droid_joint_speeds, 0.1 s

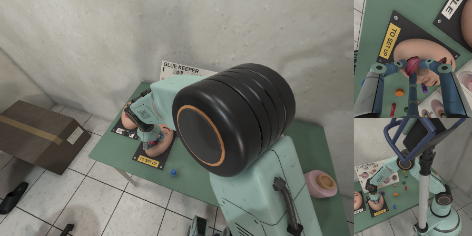R joints -55 37 97 -17 39 69, 303 437 84, 9 1 -100, 100 -2 9, 28, tips 0 -23 146, 19 11 146, -19 11 146. Torso joints 268. Base. Camera 42 233 707, 55 18 -82, 31 -95 0

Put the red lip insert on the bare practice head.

[0.00, 0.00, 0.00, 0.00, 0.00, 0.00, 0.80, 0.000, -0.022, 0.001, 0.020, 0.020, 0.000, -0.020, 0.020, 0.000, 0.000, 0.000, 0.000, 0.00]
